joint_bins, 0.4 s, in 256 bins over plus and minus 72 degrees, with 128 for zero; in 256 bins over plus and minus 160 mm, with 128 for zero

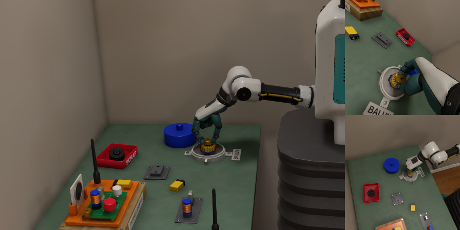R joints -10 35 119 28 -67 13, 403 -342 53, 0 0 -100, 100 8 0, 19, tips 14 30 124, 24 64 125, 6 64 125, -9 41 58, -21 40 52. Torso joints 397. Base. Camera 65 1303 827, 24 -89 -38, -97 -24 -6

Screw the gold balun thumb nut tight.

143 88 117 60 100 177 12 128 128 128 128 128 128 128 128 128 127 129 127 128 129 127 128 128 128 128
